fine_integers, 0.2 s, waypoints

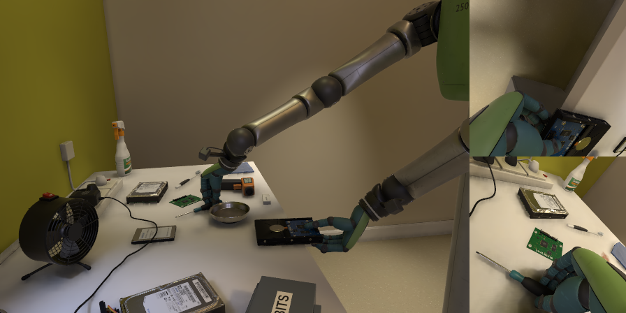R 716 -277 17, 9 3 -100, 40 -92 1, 15, tips 15 30 127, 21 60 126, 4 60 126, -12 65 123, -27 70 109. L 527 -25 4, 84 -54 -6, -5 -18 98, 11, tips 16 -30 126, 22 -57 124, 5 -54 121, -12 -53 120, -28 -62 109. Camera 879 607 373, -25 -94 -24, -96 27 -4
71567,-27666,1670,-30645,-6328,-1403,1525,1478,2983,12720,2076,6001,12564,384,6016,12558,-1227,6469,12251,-2714,6957,10942,52691,-2511,411,15637,6847,8931,1099,1649,-2986,12626,2243,-5723,12412,486,-5446,12098,-1226,-5308,11997,-2762,-6215,10899

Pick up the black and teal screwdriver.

71427,-27752,1078,-30678,-6303,-1340,127,1419,3920,12567,2169,6302,12499,331,6358,12389,-1228,6532,12231,-2705,6965,10940,52714,-2432,246,15669,6872,8937,0,1748,-5325,11926,2142,-4895,12089,498,-4646,11697,-1225,-5286,11971,-2730,-6255,10894
